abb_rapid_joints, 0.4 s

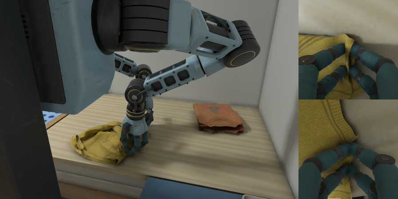R joints 77 45 -126 131 -134 59 31, 265 -122 18, 4 12 -99, -35 -93 -12, 0, tips 18 -3 131, 19 6 133, -19 4 132, -19 -5 132. L joints 76 -16 -117 51 -85 66 2, 439 -98 19, -2 4 -100, 40 -92 -5, 0, tips 18 6 132, 19 -10 132, -19 -8 132, -19 8 133. Torso joints 757. Base. Camera -332 -365 465, 89 27 -38, 28 -96 -2
T_ROB_R: MoveAbsJ [77.1,45.3,-125.9,131.3,-133.8,58.8,31.0], vmax, fine, tool0;
T_ROB_R: g_MoveTo 0.0;
T_ROB_R: Set_thumb [18.2,-2.9,130.6];
T_ROB_R: Set_index [18.6,5.8,132.8];
T_ROB_R: Set_middle [-18.6,3.9,132.4];
T_ROB_R: Set_ring [-18.6,-5.1,132.2];
T_ROB_L: MoveAbsJ [76.4,-15.7,-117.1,50.8,-85.4,66.5,2.0], vmax, fine, tool0;
T_ROB_L: g_MoveTo 0.0;
T_ROB_L: Set_thumb [18.2,5.5,131.8];
T_ROB_L: Set_index [18.6,-10.1,131.6];
T_ROB_L: Set_middle [-18.6,-8.3,132.3];
T_ROB_L: Set_ring [-18.6,7.6,132.8];
Set_torso [756.6];
Set_base [0.0,0.0,0.0];

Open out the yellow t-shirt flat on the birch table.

T_ROB_R: MoveAbsJ [77.8,45.4,-125.6,131.9,-133.0,59.5,30.9], vmax, fine, tool0;
T_ROB_R: Set_thumb [18.4,26.0,109.1];
T_ROB_R: Set_index [18.6,-38.8,92.9];
T_ROB_R: Set_middle [-18.6,-39.5,92.9];
T_ROB_R: Set_ring [-18.6,38.2,93.5];
T_ROB_L: MoveAbsJ [77.3,-15.1,-116.9,52.2,-85.4,66.8,2.6], vmax, fine, tool0;
T_ROB_L: Set_thumb [18.2,-26.9,108.9];
T_ROB_L: Set_index [18.6,33.8,95.6];
T_ROB_L: Set_middle [-18.6,34.9,95.1];
T_ROB_L: Set_ring [-18.6,-35.6,94.6];
Set_base [0.1,0.0,0.0];
